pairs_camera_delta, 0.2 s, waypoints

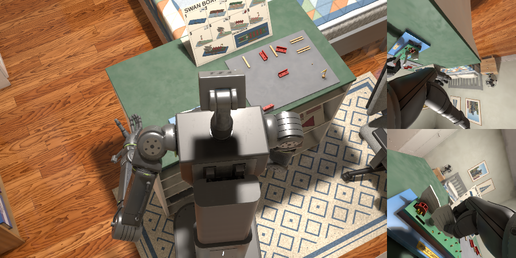R 25 -51 1988, 17 3 99, -39 -92 10, 2, tips 13 31 104, 20 45 106, 6 46 105, -9 36 47, -18 35 43. L -278 -38 1854, -47 -87 14, -50 14 -86, 81, tips 13 10 103, 18 -89 104, 3 -90 105, -11 -90 102, -24 -88 86. Base. Camera 1866, -3 -44 -90

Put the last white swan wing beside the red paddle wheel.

R: position x=-34 y=+19 z=+15 rotation rx=-2.1 ry=+0.7 rz=-0.1 grip=-1 thumb thumb_x=+2 thumb_y=+12 thumb_z=-4 index index_x=-2 index_y=-8 index_z=-3 middle middle_x=-1 middle_y=-5 middle_z=-3 ring ring_x=+0 ring_y=-1 ring_z=+0 little little_x=+0 little_y=+0 little_z=+0 | L: position x=+0 y=+1 z=+3 rotation rx=+0.0 ry=-0.1 rz=+0.1 thumb thumb_x=+0 thumb_y=+0 thumb_z=+0 index index_x=+0 index_y=+0 index_z=+0 middle middle_x=+0 middle_y=+0 middle_z=+0 little little_x=+0 little_y=+0 little_z=+0 | base forward=+0 left=+0 turn_left=+0.0
